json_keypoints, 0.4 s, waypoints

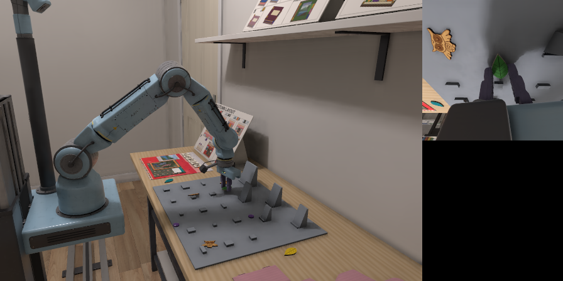R 586 -15 31, -1 0 -100, 24 -97 0, 24. Base. Camera 114 -1023 541, 37 89 -28, 93 -38 0
{"arm": {"points": [587.1, -15.0, 151.2, 581.2, 6.4, 31.2, 591.8, -36.8, 31.2]}, "base": [0.0, 0.0, 0.000]}

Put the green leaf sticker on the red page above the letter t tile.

{"arm": {"points": [580.6, 56.9, 186.4, 579.0, 74.3, 66.3, 580.9, 38.0, 66.5]}, "base": [0.0, 0.2, 0.000]}
